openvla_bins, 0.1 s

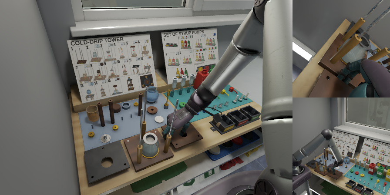R 124 170 682, -8 78 62, -91 20 -37, 49, tips 15 14 124, 24 78 125, 6 78 125, -10 41 58, -21 38 54. Base. Camera 1383, 6 -78 -63

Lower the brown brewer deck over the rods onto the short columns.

128 121 122 128 128 128 91 128 128 128 128 128 128 128 128 128 128 128 128 128 128 128 128 128 128
